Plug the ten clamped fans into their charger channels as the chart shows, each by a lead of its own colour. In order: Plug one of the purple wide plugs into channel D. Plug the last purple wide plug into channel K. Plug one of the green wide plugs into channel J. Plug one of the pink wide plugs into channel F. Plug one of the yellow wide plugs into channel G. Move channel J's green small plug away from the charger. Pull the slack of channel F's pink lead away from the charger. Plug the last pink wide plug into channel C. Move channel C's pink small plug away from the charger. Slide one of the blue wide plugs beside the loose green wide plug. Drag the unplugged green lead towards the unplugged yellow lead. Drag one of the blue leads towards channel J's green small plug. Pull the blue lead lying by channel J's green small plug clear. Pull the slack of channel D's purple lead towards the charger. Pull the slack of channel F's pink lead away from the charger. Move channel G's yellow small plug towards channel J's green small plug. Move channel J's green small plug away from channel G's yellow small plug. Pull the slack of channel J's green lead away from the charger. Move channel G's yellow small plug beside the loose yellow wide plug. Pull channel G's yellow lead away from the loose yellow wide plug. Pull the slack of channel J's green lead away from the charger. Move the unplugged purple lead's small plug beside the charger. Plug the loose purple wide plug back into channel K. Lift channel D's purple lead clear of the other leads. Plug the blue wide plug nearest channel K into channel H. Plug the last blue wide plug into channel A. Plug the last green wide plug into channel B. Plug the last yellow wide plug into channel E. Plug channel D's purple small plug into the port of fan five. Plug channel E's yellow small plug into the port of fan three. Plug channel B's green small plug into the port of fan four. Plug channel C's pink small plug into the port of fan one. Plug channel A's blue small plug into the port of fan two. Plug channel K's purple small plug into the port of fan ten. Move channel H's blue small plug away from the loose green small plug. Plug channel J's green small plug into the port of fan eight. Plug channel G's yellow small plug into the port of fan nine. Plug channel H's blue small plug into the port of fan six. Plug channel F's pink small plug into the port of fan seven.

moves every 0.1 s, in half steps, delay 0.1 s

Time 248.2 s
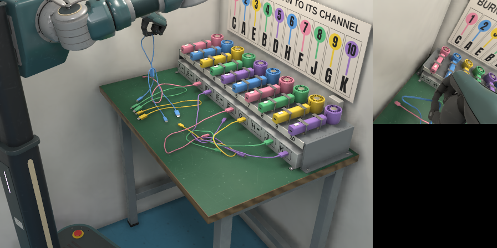C533 R467666656481597517583506556000t517540606i519550607m507545563r490543555l478542550e502593569

R490490528
R490488528502500501500
R490486530
R492486528502500501500
R493486525504500501500
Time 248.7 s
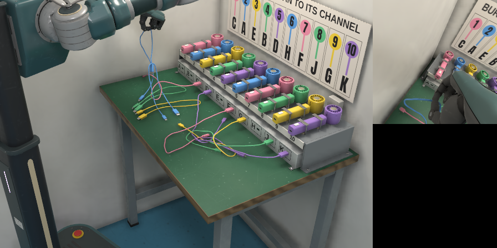C533 R465663664480596518583507556000t517540606i519550607m507545563r490543555l478542550e499593574

R494490516
R496494507502500501500
hold
hold
hold
